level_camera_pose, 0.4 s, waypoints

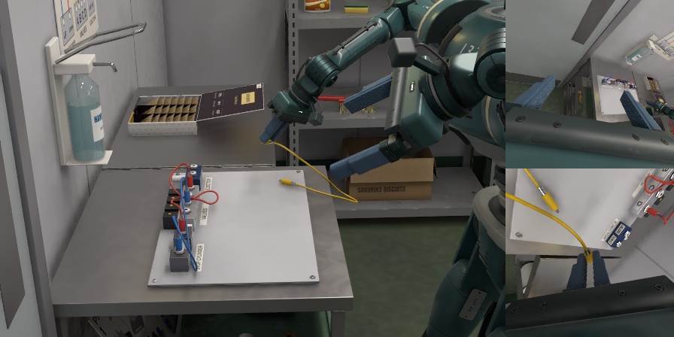R 18 677 1762, -60 79 9, -62 -40 -68, 12. L 109 348 909, -75 53 40, 22 -37 90, 110. Base. Camera 795, -1 39 92, 100 3 0
R505669691440579509438460432012 L527587477425553540522463590110 B500500500

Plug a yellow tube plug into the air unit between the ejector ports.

R491664689435576498427437474000
